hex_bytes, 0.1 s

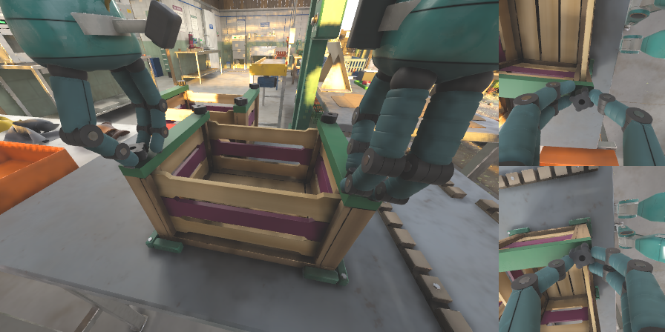R 112 104 132, -1 100 0, -28 0 -96, 20, tips 0 -19 145, 12 19 146, -12 17 146. L -139 104 180, 0 100 0, -15 0 -99, 20, tips 0 18 145, 12 -17 146, -12 -21 146. Base. Head 10 36. Camera 295, 0 59 81, 100 0 0

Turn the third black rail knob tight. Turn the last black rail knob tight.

8047EF8008077FDAC7DB18008008008008008008008008007FC8107FF802804AB6DE6800800800800800800800800800800800800800800
